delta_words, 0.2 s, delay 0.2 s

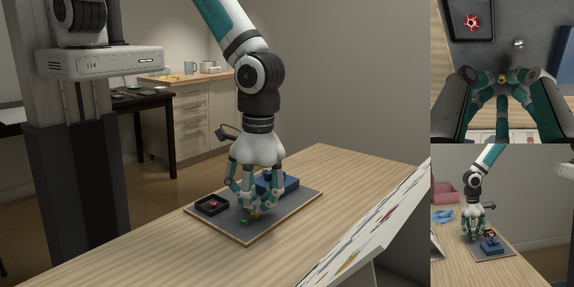R 77 320 570, 0 100 0, 99 0 -17, 28, tips 0 -22 147, 20 -7 147, 13 18 147, -13 17 147, -20 -6 147. Camera 368, -1 33 94, 100 2 0

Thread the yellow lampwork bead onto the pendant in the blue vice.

R down 18 near 1t500499500i501501500m501500499r500501500l500500500
